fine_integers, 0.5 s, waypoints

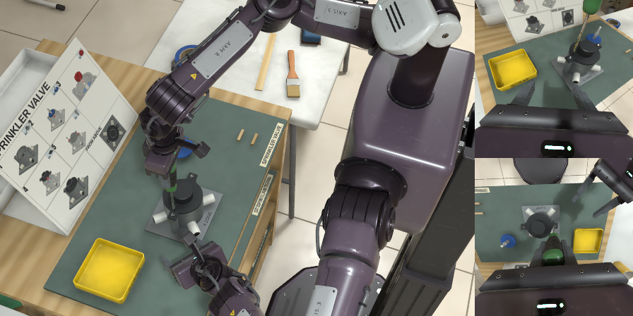R 492 111 260, 0 0 -100, -6 100 0, 29. L 423 215 129, 63 -43 -64, -56 -83 0, 76. Base. Camera 91 801 1434, 19 -55 -81, -94 -35 1
49221,11073,26034,912,-31366,41,2888,42315,21477,12925,25198,-7762,11784,7566,0,0,0

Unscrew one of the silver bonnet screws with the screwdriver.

49300,11422,24526,2620,-31258,61,35,42222,21499,12956,25194,-7765,11786,7566,-7,-6,1
